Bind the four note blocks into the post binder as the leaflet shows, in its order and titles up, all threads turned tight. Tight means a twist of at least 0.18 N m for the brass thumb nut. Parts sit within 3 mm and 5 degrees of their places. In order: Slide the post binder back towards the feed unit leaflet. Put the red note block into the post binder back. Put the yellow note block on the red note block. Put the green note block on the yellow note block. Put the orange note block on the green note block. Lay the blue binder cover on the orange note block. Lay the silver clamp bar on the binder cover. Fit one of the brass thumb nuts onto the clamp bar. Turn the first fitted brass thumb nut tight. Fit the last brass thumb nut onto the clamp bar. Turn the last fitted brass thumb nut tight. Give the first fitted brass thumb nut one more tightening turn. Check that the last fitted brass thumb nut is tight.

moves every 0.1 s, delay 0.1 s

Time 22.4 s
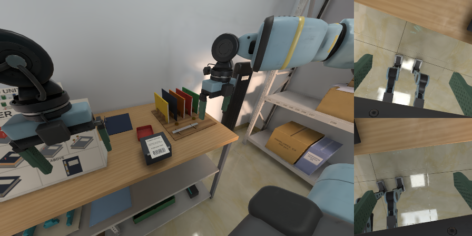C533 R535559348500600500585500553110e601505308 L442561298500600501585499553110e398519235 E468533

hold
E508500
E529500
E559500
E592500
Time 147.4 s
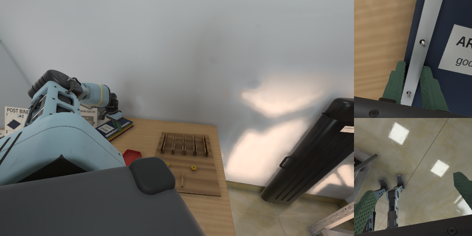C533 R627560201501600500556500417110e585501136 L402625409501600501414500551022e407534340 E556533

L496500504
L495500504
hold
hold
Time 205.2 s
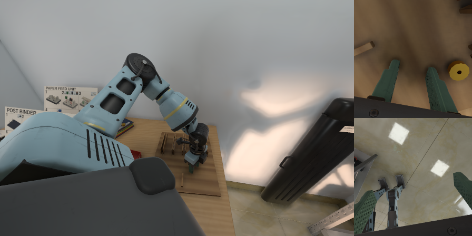C533 R627560201501600500556500417110e585501137 L522631340500600500566500575038e467524351 E556533

L503485505500510500500
L504492508499512500500
L506497511499512500500
L506500512500512500500
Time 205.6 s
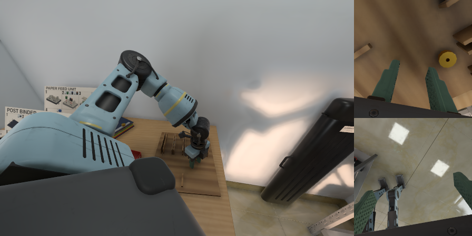C533 R627560202501600500556500417110e585501137 L524625343500600499579500562038e465522351 E556533

L506500512500512500500
L506500512500512500500
L507500512500512500500
L507501512500512500500
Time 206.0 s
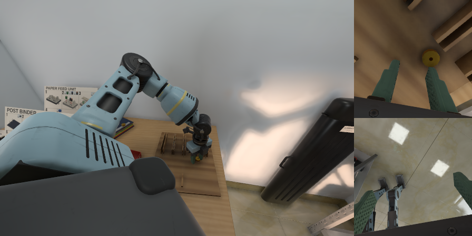C533 R627560202501600500556500417110e585501137 L526625348500600500588500548038e465524352 E556533

L506501512500512500500
L505502511500511500500
L504506507500507500500
L503511504500504500500
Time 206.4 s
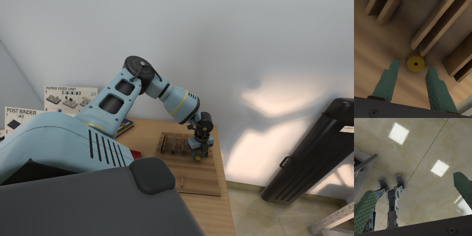C533 R627560202501600500556500417110e585501137 L529627353500600500595500532038e467526352 E556533

L501513501
L500512500
hold
L500502500
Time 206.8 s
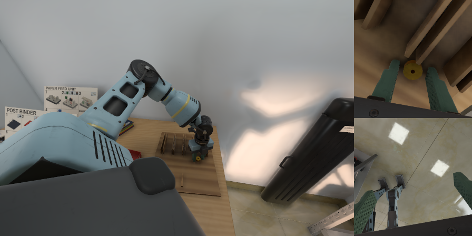C533 R627560201501600500556500417110e585501137 L529631353499600500595501530038e469528353 E556533

hold
hold
L500500500500500500462
hold
hold
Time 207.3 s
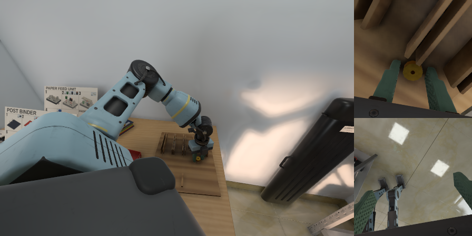C533 R627560202501600500556500417110e585501137 L529631353500600500595500531025e469529353 E556533

hold
L500493501
L500480501
L498470499500499499500
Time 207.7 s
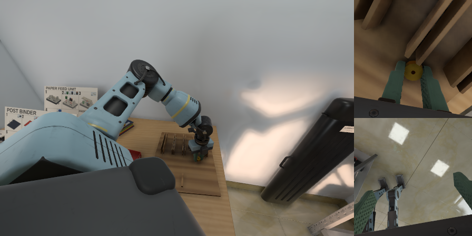C533 R627560201501600500556500417110e585501137 L529630353500600500595500531023e469528352 E556533

L496467498500496500500
L492474497500491500500
L487487494500485500500
L484497492500482501500e484499501
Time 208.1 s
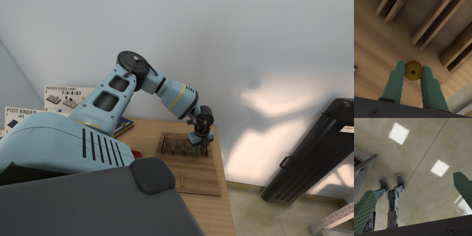C533 R627560202501600500556500417110e585501137 L527618353501600500593499537023e462522351 E556533

L483499492500482501500e484500501
L483499492500482500500e485497499
L483500492500481500500
L484500492500481500500
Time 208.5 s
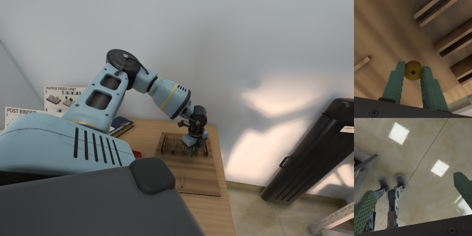C533 R627560201500600500556500417110e585502137 L519617348500600500577500564023e453520351 E556533

L484499493500481500500
L483499493500482500500
L483499492500482501500
L483499492501481501500
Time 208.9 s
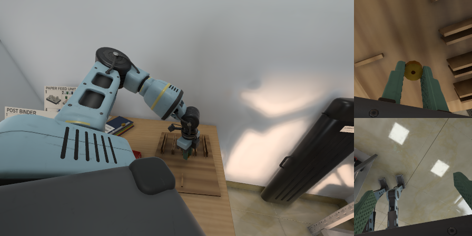C533 R627560201501600500556500417110e585501137 L512617345501600499559500581023e448520351 E556533

L483500492501481500500
L481500494500482500500
L477499498500482500500
L474498503500483500500
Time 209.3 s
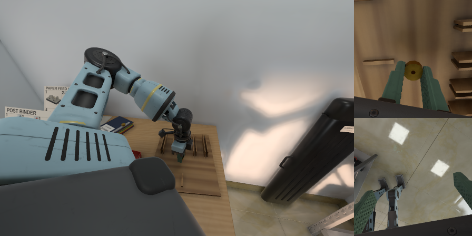C533 R627560201500600500556500417110e585501137 L505616342500600500533500594023e440520350 E556533

L471498508500485501500
L470499510500486501500e462513491
L469499512500488501500e472494487
L468498514500490501500e486472483
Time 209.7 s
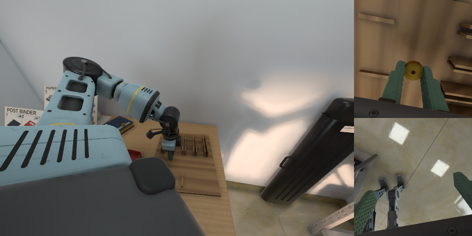C533 R627560201500600500556500417110e585501136 L491616345501600499508501600023e421524345 E556533

L467497517501491501500e491464480
L462498521500490500500e488470479
L457497526500489500500
L454497528500489500500
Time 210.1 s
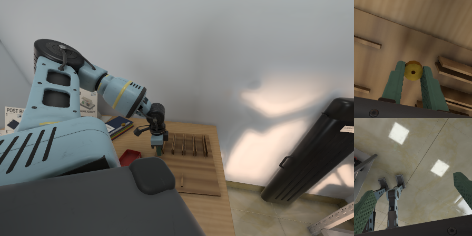C533 R627561202500600500556500417110e585502137 L477615352500600499495501600023e417514339 E556533

L453498527500489501500
L454498527500490501500
L454498527500490501500
L454498528500489501500
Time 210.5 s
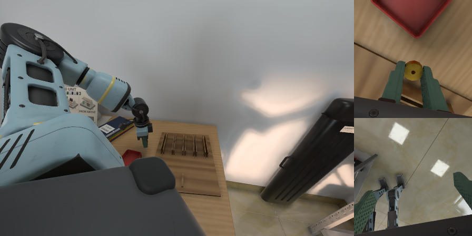C533 R627561202500600500556500417110e585502137 L455615366501600499477501597023e409508329 E556533

L454497528500489500500
L454497527501490500500
L456498526501490501500
L463498522500491501500
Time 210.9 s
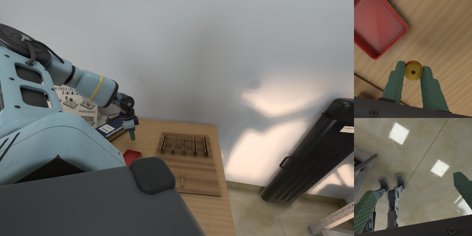C533 R627561202501600500556500417110e585502137 L437614377501600500463501593023e406509326 E556533

L472498517500493500500
L483499510500496500500
hold
hold
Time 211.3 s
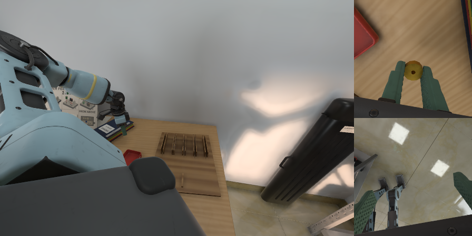C533 R627561202501600500556500417110e586502137 L424613384501600500453501588023e403511326 E556533

hold
hold
Le506496502
Le515489505
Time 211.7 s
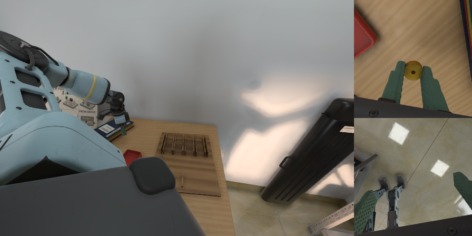C533 R627561202501600500556500417110e585502137 L424613384501600500453501589023e404510327 E556533

Le521485507
Le523485507
Le523487507
Le523489507
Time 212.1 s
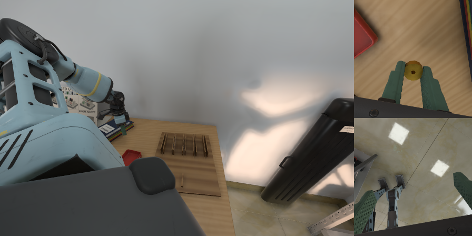C533 R627560202501600500556500417110e585501137 L424613384500600500454500589023e411505329 E556533

Le522490507
Le522492507
Le522493507
Le522494506
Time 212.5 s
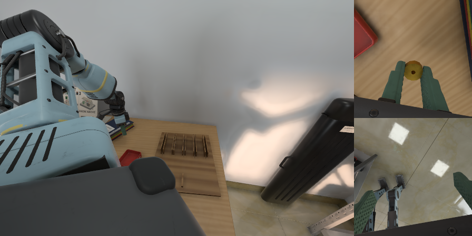C533 R627560202501600500556500417110e585501137 L424613384500600500454500589023e424500333 E556533

Le521495506
L500500499e521497506
Le521498506
Le520499506
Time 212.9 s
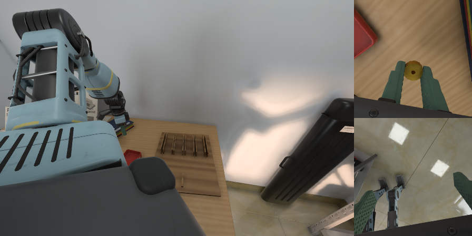C533 R627561202501600500556500417110e585502137 L424613384500600500454500589023e431499335 E556533

hold
hold
hold
L499500501500499500500
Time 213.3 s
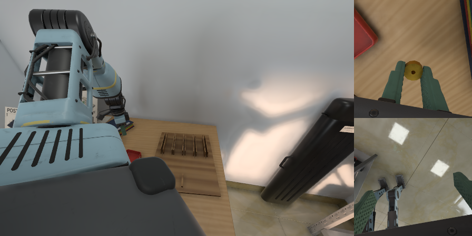C533 R627561202501600500556500417110e585502137 L424613384500600500454500589023e436499336 E556533

L494499504500494500500
L486499508500489500500
L480499512500486500500
L477499513500484500500
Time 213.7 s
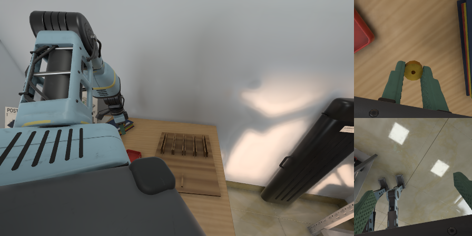C533 R627561202500600500556500417110e585502137 L421613386500600500446500584023e435500337 E556533

L476498515500482501500
L476498515500482501500
L477498514500483500500e498513508
L477499514501483500500
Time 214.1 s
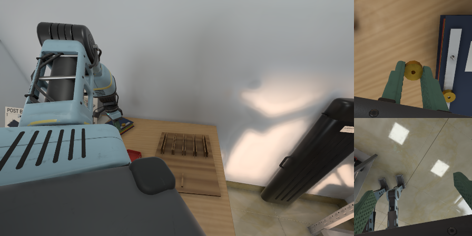C533 R627561202501600500556500417110e585502137 L409612393500600499424501565023e432506341 E556533

L477499514501483501500
L478499513500483501500
L481499511500486501500
L487499508500487500500
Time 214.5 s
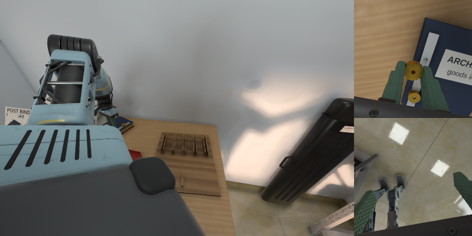C533 R627560202501600500556500417110e585502137 L399612398500600500410500544023e430513344 E556533

L493499504500472500500
L497500501501454501500
L500500500501447502500
L501500500500446501500
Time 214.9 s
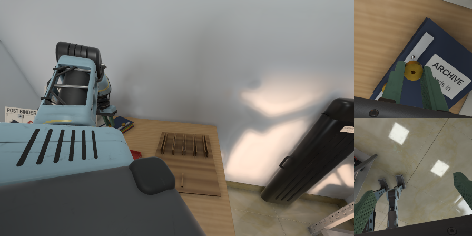C533 R627560202501600500556500417110e585502137 L397611400500600500400500494023e433515346 E556533

L500500500500446501500e518508508
L500499500500445501500
L501500500500445501500
L500500500500445501500
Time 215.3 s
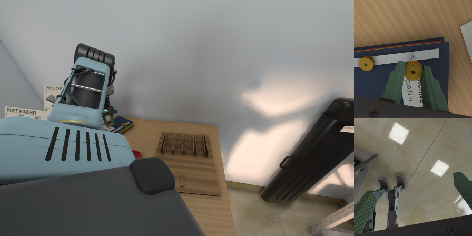C533 R627560201501600500556500417110e585501137 L397611400500600500437500422023e440518349 E556533

L499500500500445501500
L500499500501446501500e514510507
L500500500501446501500
L500500500500445501500
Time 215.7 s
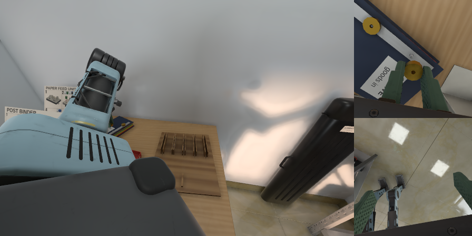C533 R627560202501600500556500417110e585501137 L397611400500600500515500401023e446522351 E556533

L500500500500445500500
L500500500500445501500e511511504
L500500500500445501500
L500500500500445501500
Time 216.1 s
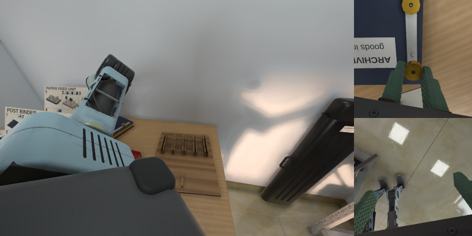C533 R627560202501600500556500417110e585501137 L397611400500600500577500437023e450526353 E556533

L500500500501445501500e508511504
L500500500501449501500
L500500500500469500500
L500500500500489500500
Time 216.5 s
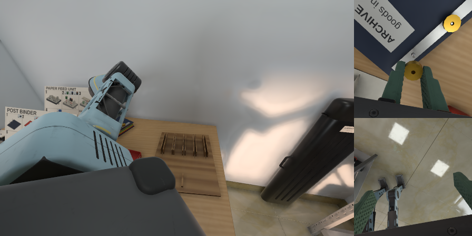C533 R627560202501600500556500417110e585502137 L397611400500600500599500512023e453530354 E556533

hold
hold
L500511500501500500500
L501522501
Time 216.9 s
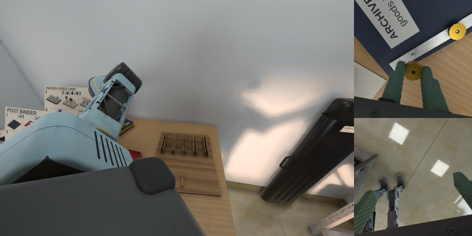C533 R627561202501600500556500417110e585502137 L397612400500600500598500522023e453531354 E556533

L500522500501500500500
L499516500
L500508500
hold
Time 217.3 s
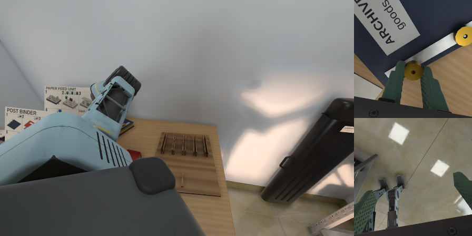C533 R627560202501600500556500417110e585502137 L397620400500600501597500522023e452534355 E556533

hold
L500500500
hold
L500501500
L499502500
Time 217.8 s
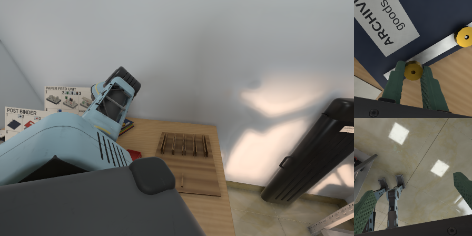C533 R627560202501600500556500417110e585502137 L397621400500600501598500522023e452534355 E556533

L499503500
L500503500
L500503500
L500503500
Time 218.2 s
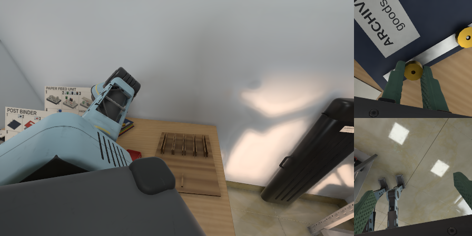C533 R627561202501600500556500417110e585502137 L397622400500600501597500522023e451535355 E556533

L500502500
hold
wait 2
L500501500
L500503500500504500500e499503501
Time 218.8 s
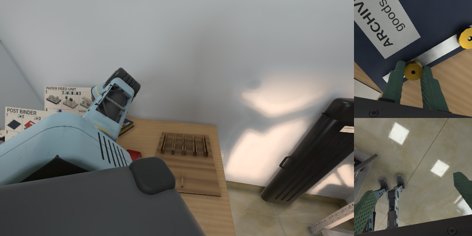C533 R627560202501600500556500417110e585502137 L397622400500600501597500522023e451535355 E556533

L500502500500522500500e497501501
L499501500500542500500
L499501500500551500500
L499501501500552500500e492493498
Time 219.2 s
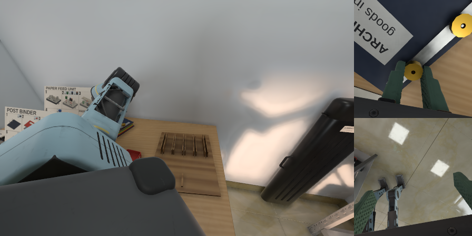C533 R627560202501600500556500417110e585501137 L396623400500600501598500480023e449533355 E556533

L499501501500552500500
L500501501500552500500
L500501501500553500500e490492497
L500501501500553500500
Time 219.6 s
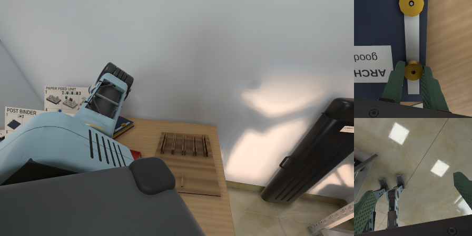C533 R627560202501600500556500417110e585501137 L396623400500600502563501422023e446530354 E556533

L500501501499552500500
L500501501499552500500e490495497
L500501501500553500500
L501501501500553500500
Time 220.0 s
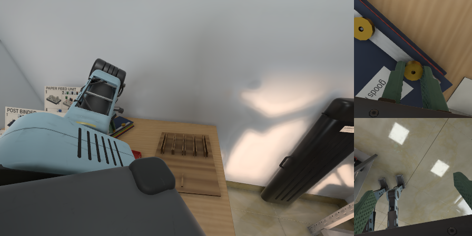C533 R627560202501600500556500417110e585502137 L396623401500600501478501403023e440526352 E556533

L501501501500552499500
L501501500500552499500e488495496
L501501500500552500500
L501501500500552500500
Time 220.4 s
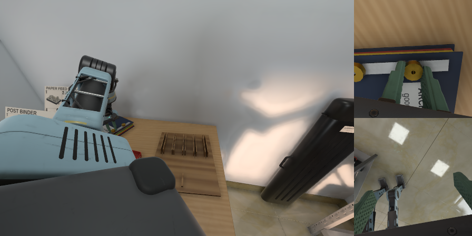C533 R627561202501600500556500417110e585502137 L397623401500600502415501448023e435524350 E556533

L501501500500552500500
L501501500499553500500
L501501500499553500500
L501501499500552500500e488498495
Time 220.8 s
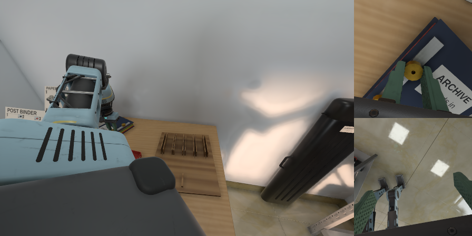C533 R627561202500600500556500417110e585502137 L397623401500600501403500525023e428522347 E556533

L501501499500552500500
L500501499500552500500
L500501499500552500500
L500501499499552500500
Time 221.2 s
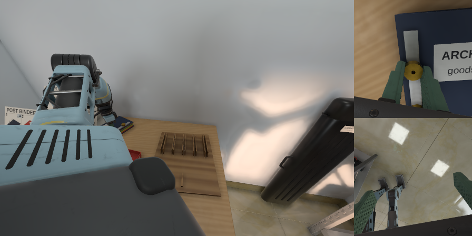C533 R627560201501600500556500417110e585501137 L397623401500600502441499581023e424520345 E556533

L500501499499552500500e488501495
L500501499499552500500
L499501499499553500500
L499501499499553499500
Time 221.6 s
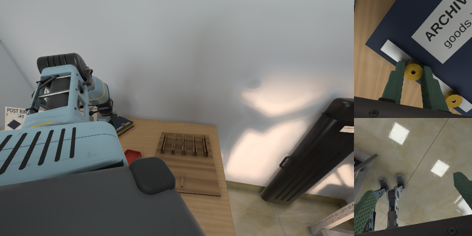C533 R627560202501600500556500417110e585502137 L397623401500600502516498599023e418521342 E556533

L499501500499552500500
L499501500499548500500e491504496
L499501500500530500500
L499501500500511500500
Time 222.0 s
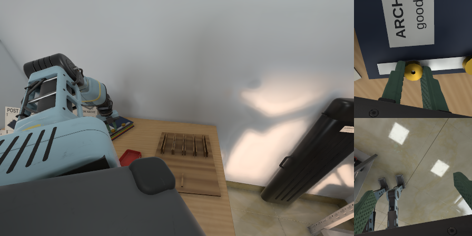C533 R627560202501600500556500417110e585502137 L397623400500600501581499559023e413522340 E556533

hold
hold
L500501500500499500515
hold
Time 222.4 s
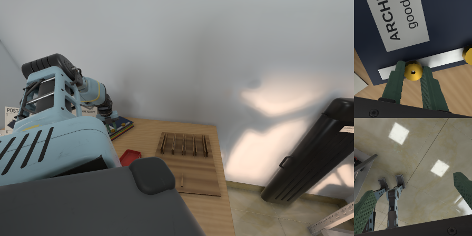C533 R627560202501600500556500417110e585502137 L397623400500600502586499550023e412522339 E556533

hold
hold
hold
hold
L499499501500496500500
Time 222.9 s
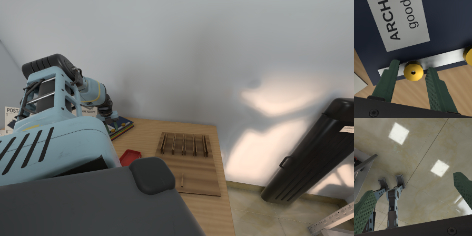C533 R627560202501600500556500417110e585501137 L397623400500600501586499551038e412522339 E556533

L500499501500478500500
L501500500500459500500
L500500500500450500500
L500500501500448500500
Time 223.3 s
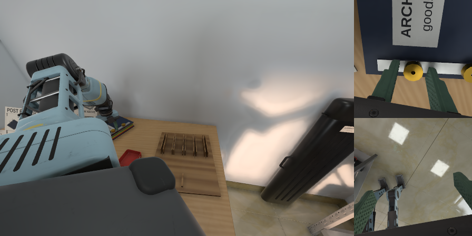C533 R627560202501600500556500417110e585501137 L397623400500600501558499581038e414522340 E556533

L501500501500448500500e515498507
L500500500500449500500
L500500500500449500500
L500500501501448500500
